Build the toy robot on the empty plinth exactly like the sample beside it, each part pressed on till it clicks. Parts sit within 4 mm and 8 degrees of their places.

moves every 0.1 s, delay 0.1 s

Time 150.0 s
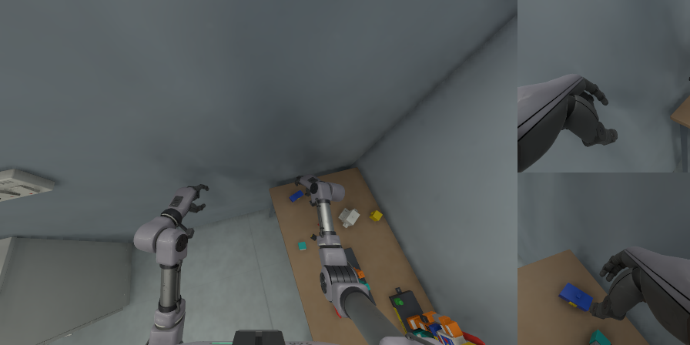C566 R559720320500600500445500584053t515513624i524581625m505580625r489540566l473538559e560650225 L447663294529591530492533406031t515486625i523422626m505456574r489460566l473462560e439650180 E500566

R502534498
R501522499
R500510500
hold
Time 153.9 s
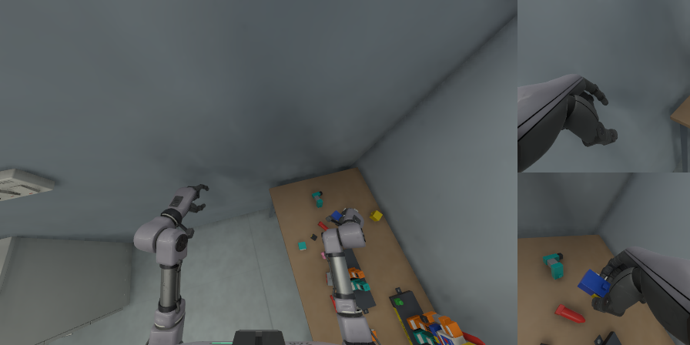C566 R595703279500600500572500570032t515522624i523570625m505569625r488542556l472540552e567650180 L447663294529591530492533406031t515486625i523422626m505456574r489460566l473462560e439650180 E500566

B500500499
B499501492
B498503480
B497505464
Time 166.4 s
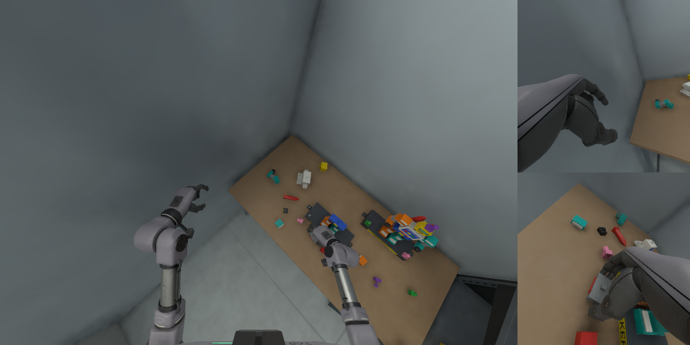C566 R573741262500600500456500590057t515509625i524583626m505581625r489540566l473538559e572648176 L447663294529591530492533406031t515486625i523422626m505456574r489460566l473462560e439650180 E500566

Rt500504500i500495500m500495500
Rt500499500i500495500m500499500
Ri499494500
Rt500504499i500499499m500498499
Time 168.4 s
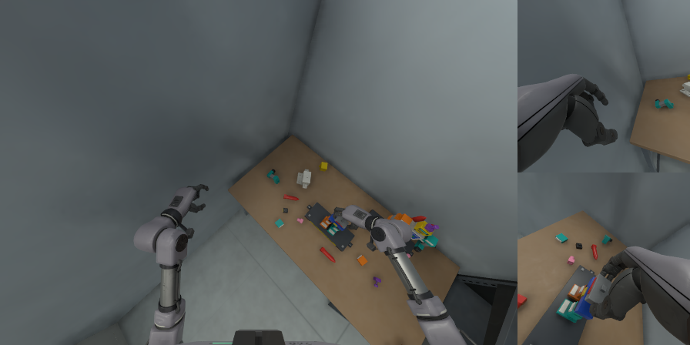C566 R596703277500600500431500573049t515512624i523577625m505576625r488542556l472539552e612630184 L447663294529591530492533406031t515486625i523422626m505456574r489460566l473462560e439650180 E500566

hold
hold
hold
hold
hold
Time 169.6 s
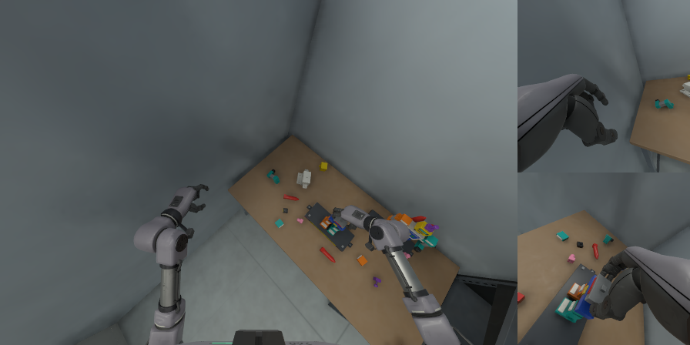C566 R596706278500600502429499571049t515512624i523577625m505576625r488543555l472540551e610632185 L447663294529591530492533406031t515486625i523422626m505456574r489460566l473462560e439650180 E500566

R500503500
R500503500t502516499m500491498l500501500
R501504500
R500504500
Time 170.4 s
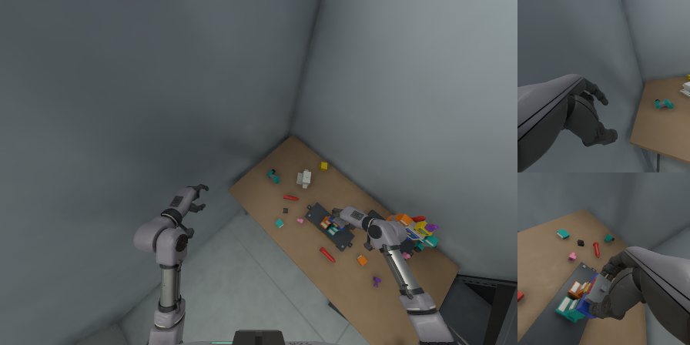C566 R596709278500600502430499571049t516512625i523576625m505576625r488543555l472541551e608634186 L447663294529591530492533406031t515486625i523422626m505456574r489460566l473462560e439650180 E500566

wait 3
Rt500508499i500496500m500496499
Rt501500500i500499500m500499500
Rt500499500i500501500m500501500
hold
Rt500499500i500501500m500501500
Ri500501500m500501500
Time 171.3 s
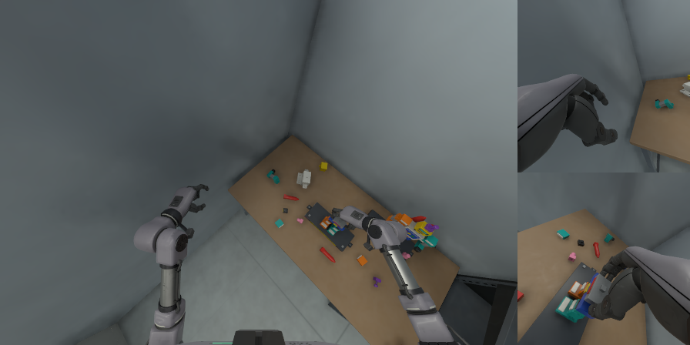C566 R596709278500600502430499571053t516510625i523578625m505578625r488543555l472541551e608634186 L447663294529591530492533406031t515486625i523422626m505456574r489460566l473462560e439650180 E500566

Rt500495500i500505500m500505500r500500501
Rt500496500i501506500m500507500r500498505l500498504
Rt499499500r500499505l500499504
Rt499502500r500499505l500499504
R500495499t499500500i500503500m500503500r500499505l500499504
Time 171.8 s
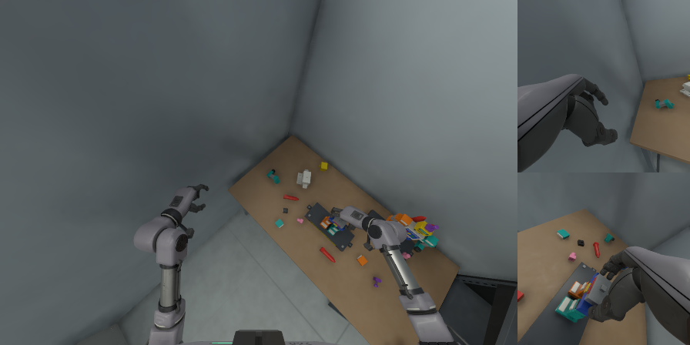C566 R596709278500600502430499571062t515507625i524584625m505585625r488542560l473539555e608634186 L447663294529591530492533406031t515486625i523422626m505456574r489460566l473462560e439650180 E500566

R501486498t500499500i500503500m500503500r500499505l500499504
R506481492r500499504l500499503
R512482482
R515488477
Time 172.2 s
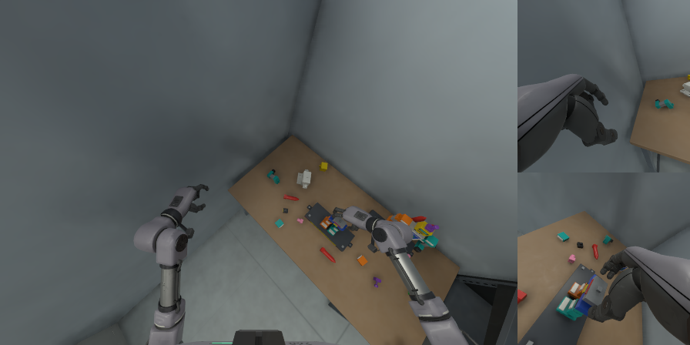C566 R598702274500600502430499571066t515506625i524587625m505587625r489540566l473538559e617625182 L447663294529591530492533406031t515486625i523422626m505456574r489460566l473462560e439650180 E500566

R512493480
R507497488
R503499494
hold
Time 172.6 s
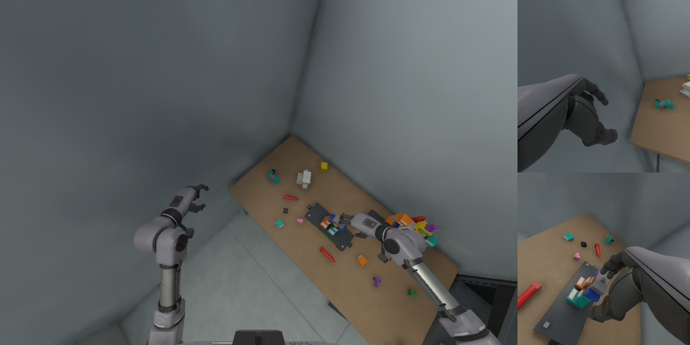C566 R602700268500600502430499571066t515506625i524587625m505587625r489540566l473538559e624615180 L447663294529591530492533406031t515486625i523422626m505456574r489460566l473462560e439650180 E500566

hold
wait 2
R500504501
R500508501
R499510500499500500500
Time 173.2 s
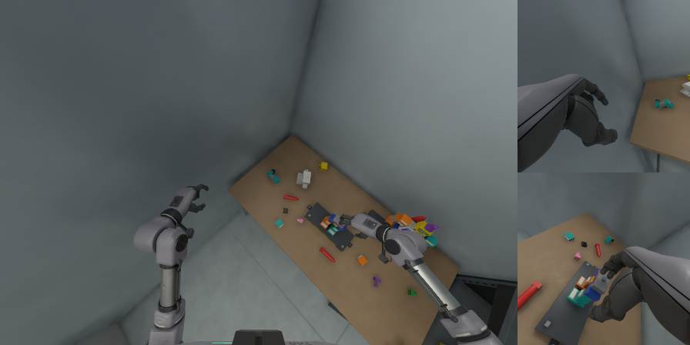C566 R602701268500600502429499571066t515506625i524587625m505587625r489540566l473538559e624616180 L447663294529591530492533406031t515486625i523422626m505456574r489460566l473462560e439650180 E500566

R500509498
R500508498498500499500
R501510496497500498500
R501512495496500498500
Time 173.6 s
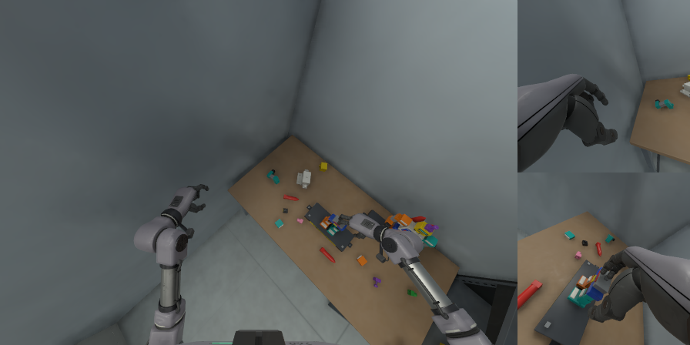C566 R601704268500600501429499571065t515506625i524587625m505587624r489540566l473538559e621619180 L447663294529591530492533406031t515486625i523422626m505456574r489460566l473462560e439650180 E500566

R501514494495500498500
R501515493494501498500m500502504
R502516492494501497500
R503517491m500504507
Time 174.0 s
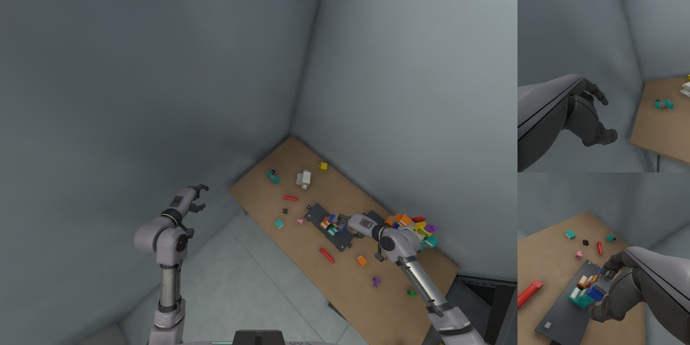C566 R601705269500600500429500571065t515506625i524587625m505585621r489540566l473538559e619622180 L447663294529591530492533406031t515486625i523422626m505456574r489460566l473462560e439650180 E500566

R503516491m500505508
R503511492496500498500m500506508
R504506493498500499500m500507509
R503501495499500499500
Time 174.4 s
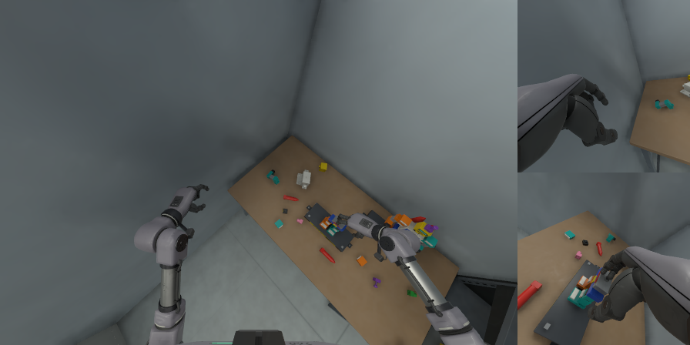C566 R601704269500600501429499571064t515506625i524587625m505585624r489540566l473538559e620620180 L447663294529591530492533406031t515486625i523422626m505456574r489460566l473462560e439650180 E500566

R502497497499500499500
R501495499499500499500m500506502
R500493500m500505500
R500494500m500498497
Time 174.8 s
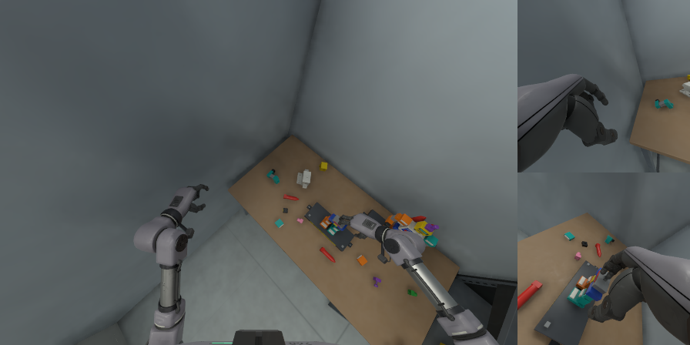C566 R602701268500600502429498571068t515506625i524587625m505591630r489540566l473538559e624616180 L447663294529591530492533406031t515486625i523422626m505456574r489460566l473462560e439650180 E500566

Rm500496496
hold
hold
hold
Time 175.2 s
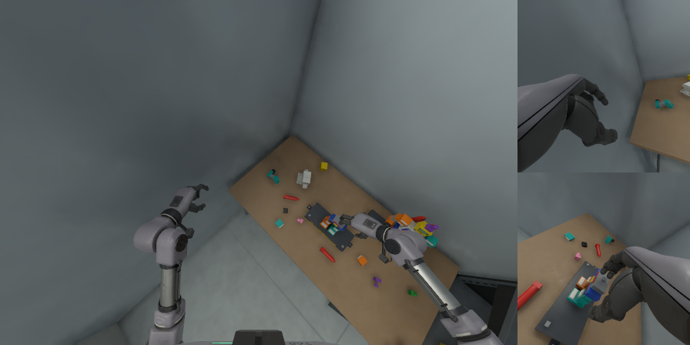C566 R602701268500600501429499571066t515506625i524587625m505588625r489540566l473538559e624615180 L447663294529591530492533406031t515486625i523422626m505456574r489460566l473462560e439650180 E500566

hold
R500500500
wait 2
R497505519503498498500t500503500i500496500m500496500
R494511538505495496500t500505500i500497500m500497500
R490514548506493496500t501526497i499487499m500488498r500500498l500500499
R491514549506493495500t500501500i500499500m500498500r500500501l500500501
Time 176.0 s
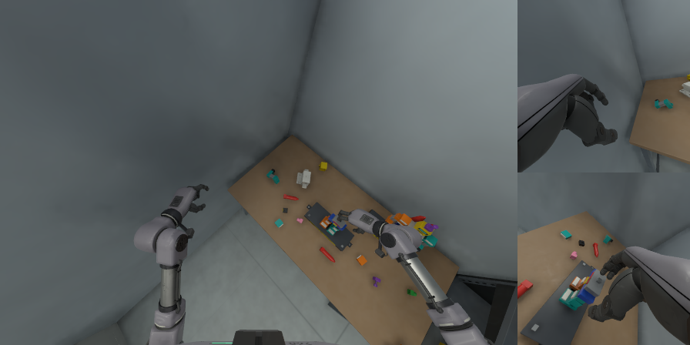C566 R601703275503600505427498568061t515508625i524584625m505585625r489540566l473538559e617624183 L447663294529591530492533406031t515486625i523422626m505456574r489460566l473462560e439650180 E500566

R492514547506493495500t500495500r500500501
R491514547507493495500r500500501
R491514547507493494500
R491514546506494494500t500499500
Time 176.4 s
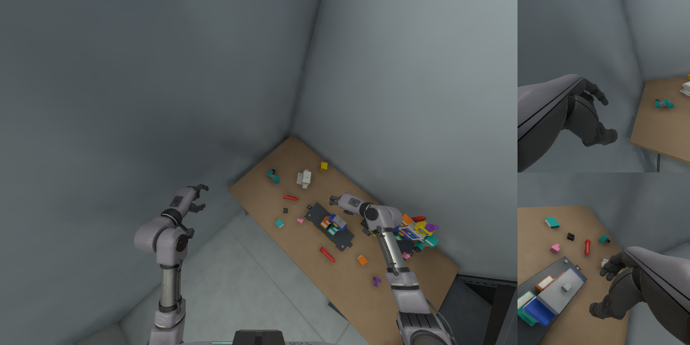C566 R597709299509598516419497559057t515511624i524583625m505583625r489540566l473538560e598643205 L447663294528591530492533406031t515486625i523422626m505456574r489460566l473462560e439650180 E500566

R491514547506494495500
R492514548507493495500
R492513547507493495500
R493513543506494495500
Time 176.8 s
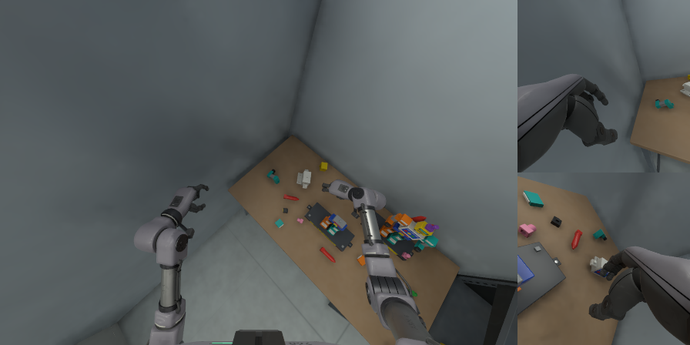C566 R594715316513596524414498552058t515510624i524583625m505583625r489540566l473538560e589645220 L447663294528591530492533406031t515486625i523422626m505456574r489460566l473462560e439650180 E500566

R495508527504496497500
R498503510
hold
hold
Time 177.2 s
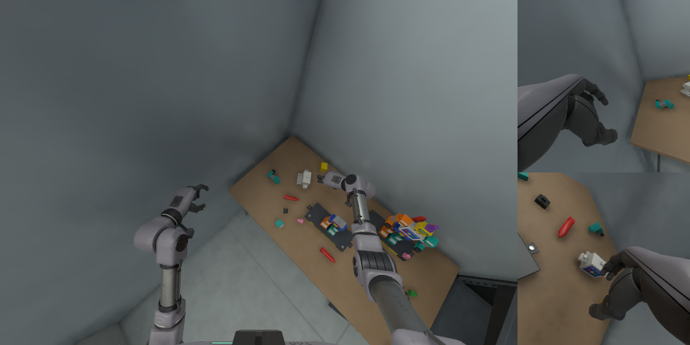C566 R592718329515594531411499546058t515510624i524583625m505583625r489540566l473538560e583643234 L447663294529591530492533406031t515486625i523422626m505456574r489460566l473462560e439650180 E500566

B500499501
B499495511
B499488528
B498480546
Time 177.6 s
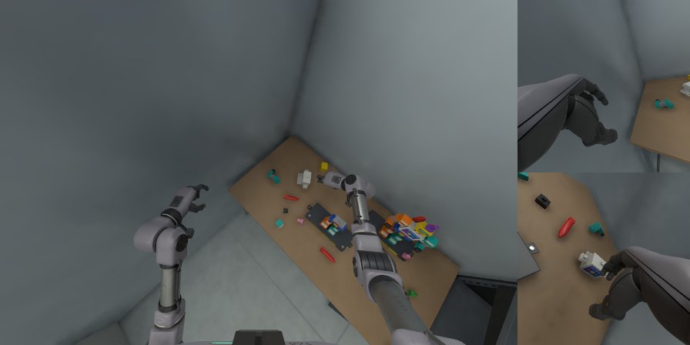C566 R592718328516594531411499546058t515510624i524583625m505583625r489540566l473538560e583643234 L447663294529591530492533406031t515486625i523422626m505456574r489460566l473462560e439650180 E500566

B498474557
B497472562
B497473559
B498479546
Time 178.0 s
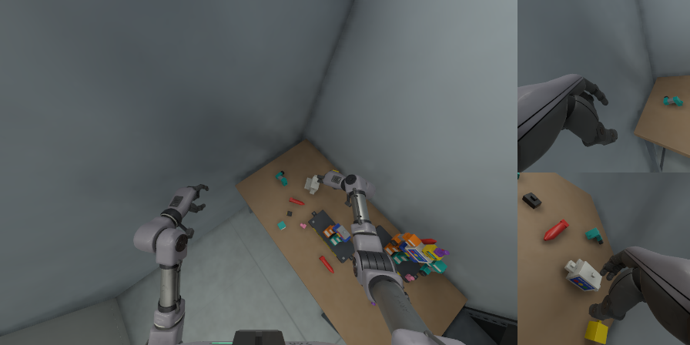C566 R592718328516594531411500546058t515510624i524583625m505583625r489540566l473538560e584643235 L447663294529591530492533406031t515486625i523422626m505456574r489460566l473462560e440650178 E500566

B499488527
hold
hold
hold
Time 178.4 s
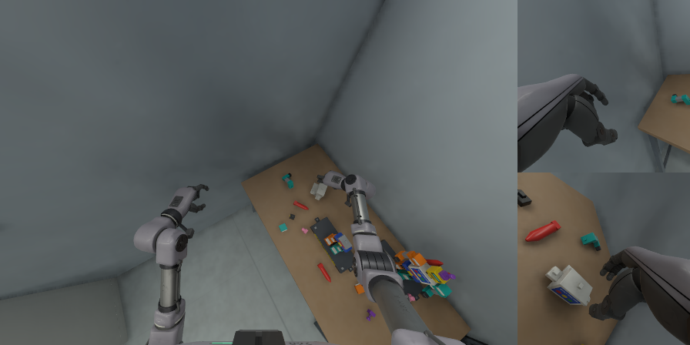C566 R592718328516594531411500546058t515510624i524583625m505583625r489540566l473538560e583643234 L447663294529591530492533406031t515486625i523422626m505456574r489460566l473462560e439650180 E500566

hold
hold
hold
R501506499
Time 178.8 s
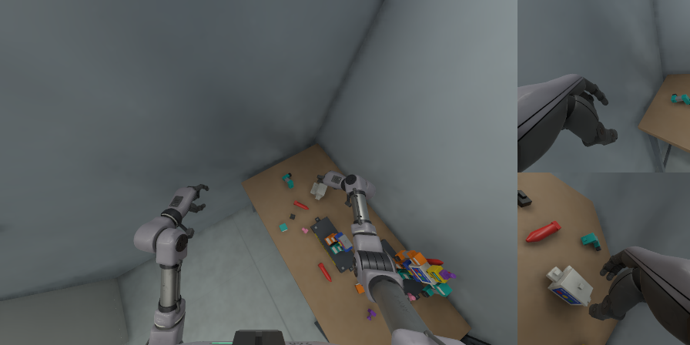C566 R592718328516594531411499546058t515510624i524583625m505583625r489540566l473538560e583643234 L447663294529591530492533406031t515486625i523422626m505456574r489460566l473462560e439650180 E500566

R501511498
R501511498
R501508499
R501505500
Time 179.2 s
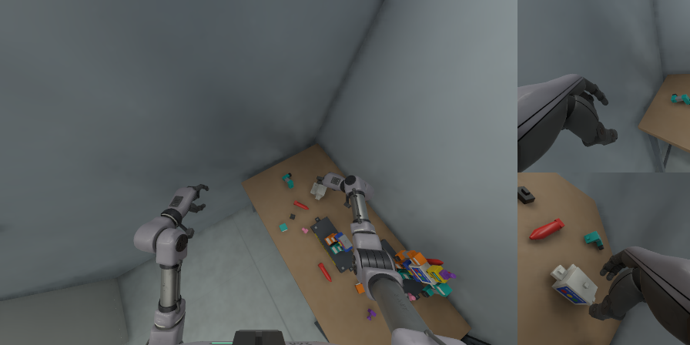C566 R593722328516594531411499546058t515510624i524583625m505583625r489540566l473538560e583642236 L447663294529591530492533406031t515486625i523422626m505456574r489460566l473462560e439650180 E500566

hold
hold
hold
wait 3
R495513494
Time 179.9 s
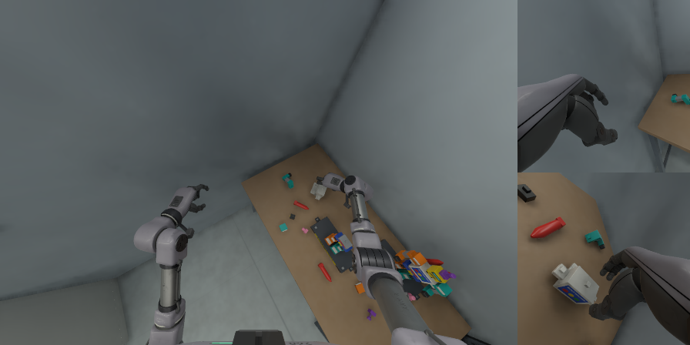C566 R593722328516594531411499546058t515510624i524583625m505583625r489540566l473538560e583642236 L447663294529591530492533406031t515486625i523422626m505456574r489460566l473462560e439650180 E500566

R491525490t500502500i500498500m500498500
R492527490t500505500i500495500m500495500
R497520496t500505500m500495500
R500511499t500505500i500495500m500495500
